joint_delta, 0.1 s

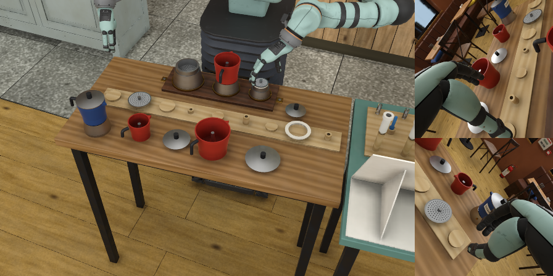R joints 34 98 -28 124 91 -58 49, 457 -336 971, 0 0 -100, 97 25 0, 24, tips 13 21 104, 18 57 105, 4 58 105. L joints 60 71 -45 123 91 -69 45, 474 155 971, 1 -7 -100, -76 65 -5, 81, tips 12 11 103, 18 -89 104, 3 -90 106. Torso joints 226. Base. Camera 1501 292 1788, -66 -20 -73, -28 96 -1

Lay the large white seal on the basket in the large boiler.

R502504502501504499500501t500500500i500500500m500500500 L463550531452559532384500t500500500i500500500m500500500 T498 B500500500
